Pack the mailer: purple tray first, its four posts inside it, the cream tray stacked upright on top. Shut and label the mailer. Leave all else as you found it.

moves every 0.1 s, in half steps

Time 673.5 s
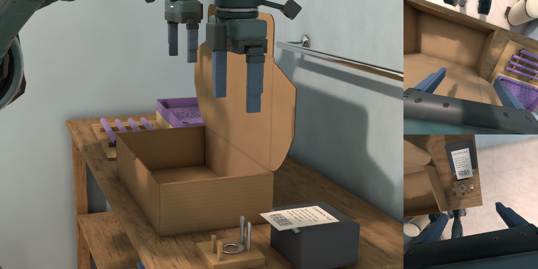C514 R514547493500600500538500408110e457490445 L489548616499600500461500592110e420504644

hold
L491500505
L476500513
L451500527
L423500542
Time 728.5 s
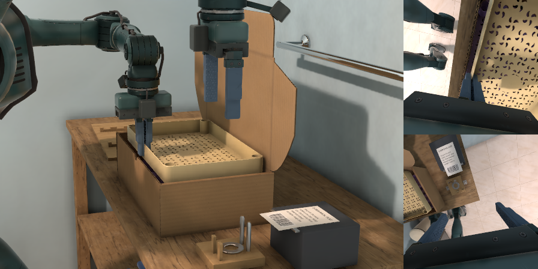C514 R508547484500600500524500403110e444490444 L470595576500600500594500533003e444536647

L504558502
L502552501
L500540500
L500528500
L500518500
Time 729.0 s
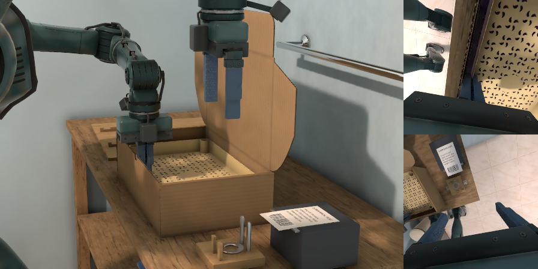C514 R508547484500600500524500403110e444490444 L470606577500600500594500533003e444542646

L504508502497500505500
L505502503496500513510
hold
L501500498497500505500
hold
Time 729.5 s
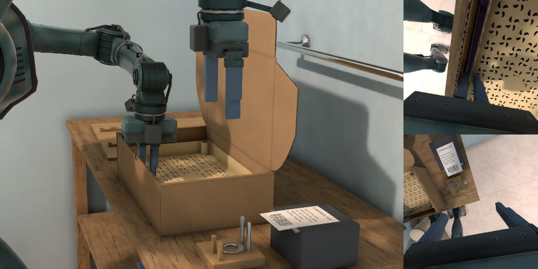C514 R508547484500600500524500403110e444490444 L470607577494600498594507533013e444544646

L500500500
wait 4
R500500496
R498500486501496498500
R497500474502492496500e481506484
R494502466503490495500e473506478 Le502494501
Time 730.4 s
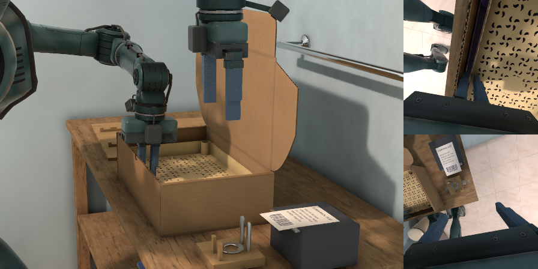C514 R508547481502600500527500404110e442491443 L470607577494600498594507533013e444544646

R491506460502488492500e468512471
R489510454502484492500e463518466
R487514454504480491500e460526463
R484520456506476492500e460534460
R483528463507472490500e460540460
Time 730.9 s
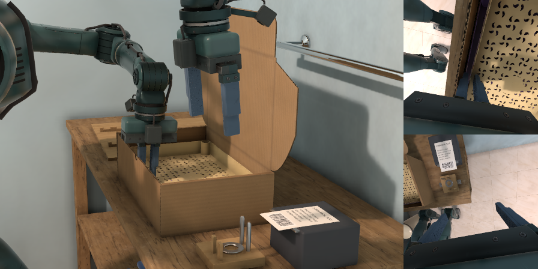C514 R504550469509599505542501409110e432497433 L470607577494600498594507533013e444543646

R485534472508468488500e462546463
R485540486508462488500e468554466
R487544500509458487500e475562470
R490544515510454485500
R495544533508450484500
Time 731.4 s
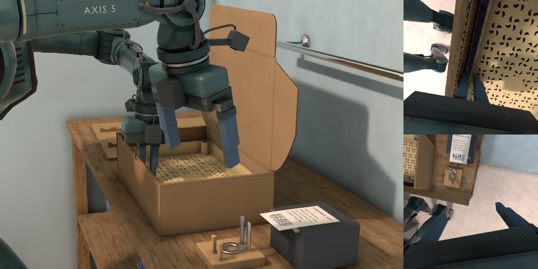C514 R501561467517597518572501430110e424513424 L470607577494600498594507533013e444543646

R497542547507448481500e503570486
R498536562508446479500e509568491
R500528572506444479500e520564496
R500522576504446478500e527556504
R500512580505448476500e526550506
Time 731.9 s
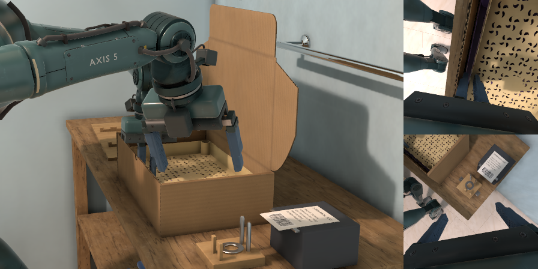C514 R501570483522592533596487473110e428530423 L470607577494600498594507533013e444543646

R497508579504450478500e529540510 Le502500501
R498504572502454479500e530532511
R498498568502458479500e531524513
R494498557500466482500e524518510
R494496544501474485500e518510509
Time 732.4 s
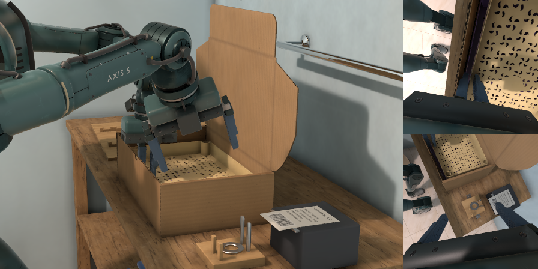C514 R500571502523587544594469512110e436538426 L470607577494600498594507533013e444543646

R497496532501482489500e514508507
R497498519501490494500
R499500506501496498500
R500500500500498500500
hold
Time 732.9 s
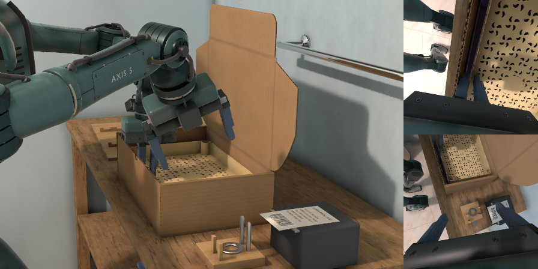C514 R500570506523586546591464521110e438539427 L470607577494600498594507533013e444543646

R500500500
R500500500500500500460
R500500504500502500460 L498500499501500498500
R500502509498502499460 L496500498500500496487
R500502518497500496460 L496500498502500492500
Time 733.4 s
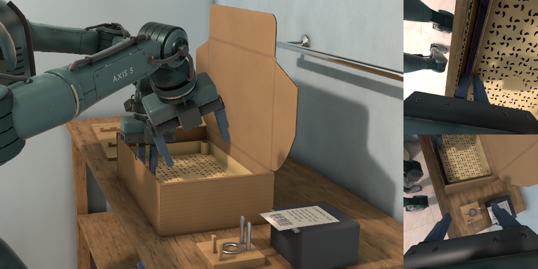C514 R500570507524586546591464521088e438540427 L470607577495600498594505533011e444543646

R500502527495500493460 L498500499503500490500
R500504531495502493460
R500506531495502493460 L500500500501500498500
R499504533495502493460 L500490500
R501502534495502493460 L499480502
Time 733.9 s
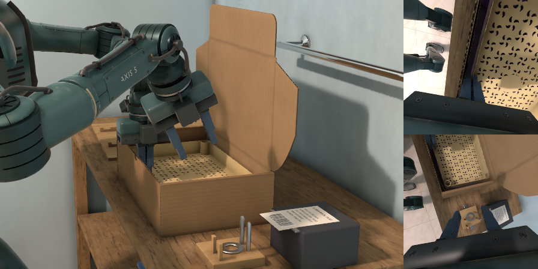C514 R500571515530586541589459522043e445545432 L470606576500600500594501533002e444542646

R501504534495502493460 L499462502
R500504536493502492466 L498446499
R499506542493502492500 L497432496
R498508548495502493500 L493428501
R499510560495502493500 L481438524
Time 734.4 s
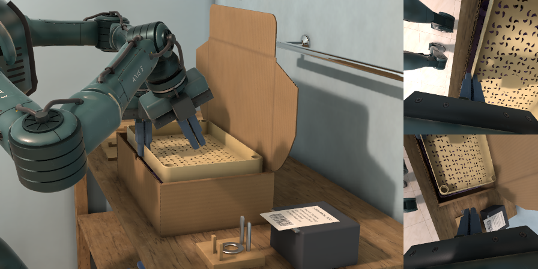C514 R500573526536586536586454522000e455551441 L469592577500600500594500533002e444535647

R499510571495502493500 L466456555
R498512581495502493500 L456476585e441484578
R498516586494502495500 L449488607e420488590
R498516590494502495500 L449496617e403496593
R499516591495502493500 L451498621e390502586
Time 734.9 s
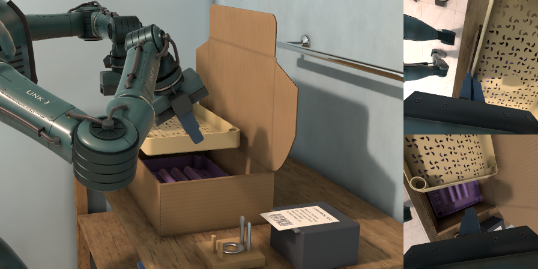C514 R500577548542586530584451524000e470558462 L457585599500600499594500533002e426531668

R500520589495502491500 L453500622e380502577
R503526584495502493500 L455500623e369500567
R506534579495502493500 L456500621e368500551
R508540573495502493500 L459500614e376500534
R511548568495502493500 L468500587
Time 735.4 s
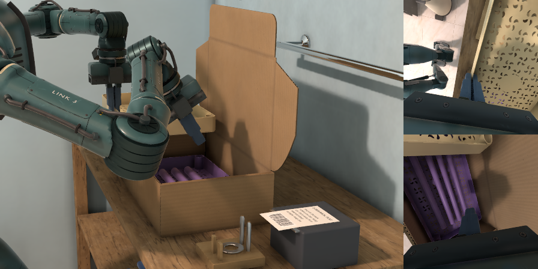C514 R501585570548584524581447525000e476562485 L445585631500600499595501533002e392532684

R515554563495502493500 L479500556
R518558558495502493500 L491500527
R516554553495502493500
R513542542496500494500
R507528526 L500498500501500498500
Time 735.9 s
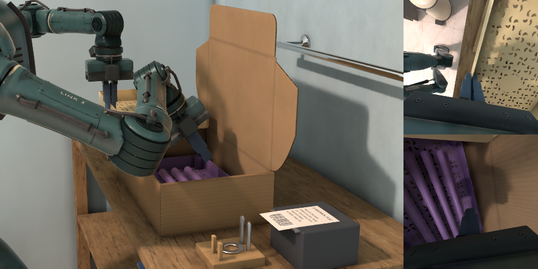C514 R505598585554582519578443527000e475566501 L443585639499600499594501533002e384532685

R503514513
R501504503500500500500
hold
hold
R505508503
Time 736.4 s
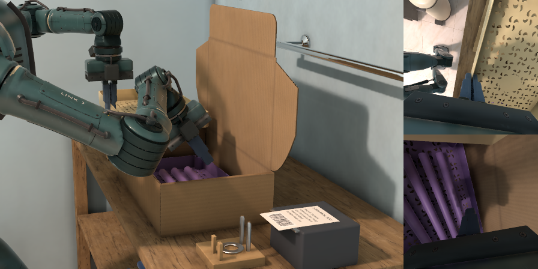C514 R506600586554582519578443527000e475566502 L443585639500600500594500533002e384532685

R510516507
R514530512
R519542516
R524550519
R524548519e493508519
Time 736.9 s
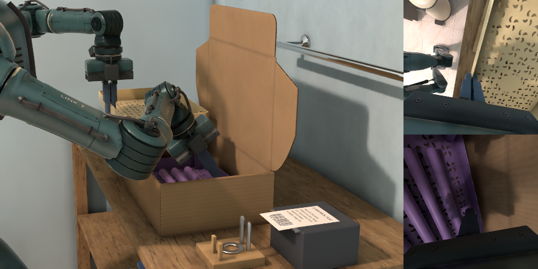C514 R510609590554582518578443527000e473569505 L443585639500600500594500533002e384532685

R522536515e496502516
R522522511
R521510508 L500500500
R520504505
R515500505
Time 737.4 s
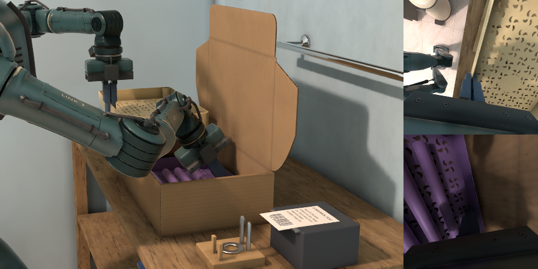C514 R516615593554582519578443527000e472569509 L443585639500600500594500533002e384532685

R510498503
R501490498
R493476492500500500500
R483458480499500502500
R479442470497500505540
